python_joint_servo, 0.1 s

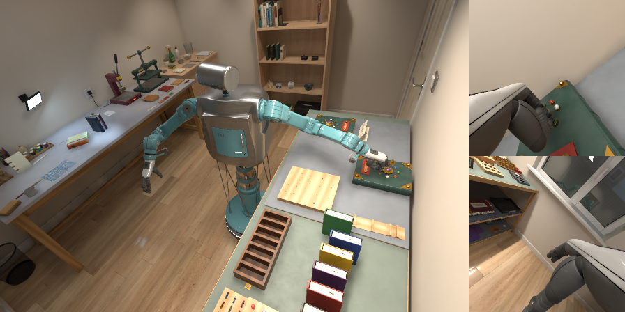R joints 25 54 -12 124 43 -86 34, 464 -329 127, 0 0 -100, 100 0 0, 96, tips 15 -12 123, 21 106 124, 4 106 125. L joints -39 26 71 103 14 -63 50, 58 771 73, 0 28 -96, 4 -96 -28, 0, tips 21 -44 80, 17 -48 125, 6 -43 75. Torso joints 328. Base. Camera 1103 553 1014, -67 -38 -63, -37 92 -15
right.servo_j([0.431, 0.934, -0.213, 2.173, 0.747, -1.500, 0.594])
right.gripper.move(0.096)
right.move_thumb(0.015, -0.012, 0.123)
right.move_index(0.021, 0.106, 0.124)
right.move_middle(0.004, 0.106, 0.125)
left.servo_j([-0.683, 0.457, 1.240, 1.792, 0.241, -1.106, 0.874])
left.gripper.move(0.000)
left.move_thumb(0.021, -0.044, 0.080)
left.move_index(0.017, -0.048, 0.125)
left.move_middle(0.006, -0.043, 0.075)
torso.move(0.328)
base.move(0.000, 0.000, 0.000)

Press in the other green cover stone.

right.servo_j([0.438, 0.933, -0.215, 2.178, 0.746, -1.509, 0.598])
left.servo_j([-0.692, 0.470, 1.249, 1.775, 0.280, -1.132, 0.857])
left.move_index(0.017, -0.050, 0.126)
left.move_middle(0.006, -0.043, 0.074)
torso.move(0.327)
base.move(0.000, 0.000, -0.001)
